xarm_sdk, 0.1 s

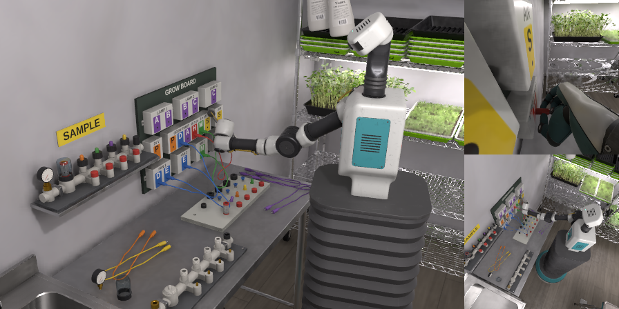R 617 -517 108, 53 -27 -80, -46 -89 0, 0, tips 11 37 105, 19 56 108, 7 46 63, -11 43 56, -22 42 51. Base. Camera 23 1455 975, 24 -88 -40, -96 -26 0
arm.set_servo_cartesian([617.1, -516.5, 107.9, -179.7, -36.4, -27.6])
arm.set_gripper_position(0)
arm.move_thumb(11.3, 36.8, 105.1)
arm.move_index(18.7, 56.1, 107.8)
arm.move_middle(6.7, 45.6, 62.5)
arm.move_ring(-10.6, 43.4, 55.5)
arm.move_little(-22.2, 41.8, 50.8)
base.move(0.0, 0.0, 0.0)

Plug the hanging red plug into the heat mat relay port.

arm.set_servo_cartesian([623.6, -515.5, 112.6, -179.6, -36.4, -26.1])
arm.move_thumb(20.5, 59.5, 89.9)
arm.move_index(23.6, 33.8, 90.7)
arm.move_middle(6.7, 45.6, 62.6)
arm.move_ring(-9.9, 43.5, 55.8)
arm.move_little(-21.7, 41.8, 51.0)
base.move(-0.1, 0.0, 0.0)
